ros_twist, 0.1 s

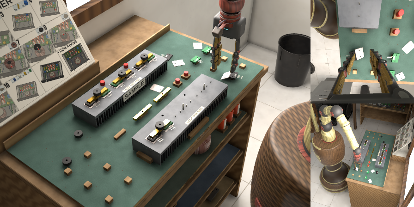R 89 -501 68, -1 0 -100, 65 -76 -1, 48. Base. Camera 616 502 890, -20 -72 -67, -96 28 -2

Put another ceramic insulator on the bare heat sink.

twist: {linear: {x: -0.003, y: -0.004, z: -0.001}, angular: {x: -0.22, y: 0.40, z: -1.30}}
gripper: {position: 0.048}
cmd_vel: {linear: {x: 0.000, y: 0.000}, angular: {z: 0.00}}
